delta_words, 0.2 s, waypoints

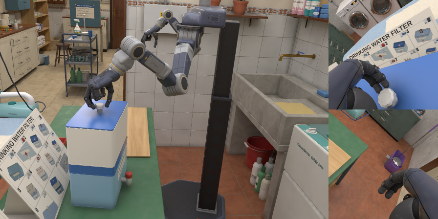R -79 340 2027, 0 100 0, -98 0 -18, 53, tips 15 13 124, 24 81 126, 7 81 125, -10 40 66, -21 39 59. L -210 388 996, 0 100 0, 95 0 32, 34, tips 14 -24 124, 24 -73 125, 6 -72 125, -10 -42 56, -22 -42 51. Base. Camera 740, 2 37 93, 100 -6 0

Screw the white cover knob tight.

R right 0 close 1t500500500i501500500m500500500r500500500l500500500 L left 1 ccw 26 open 3t500503500i500500501m500499500r500503503l500502505 B500500500
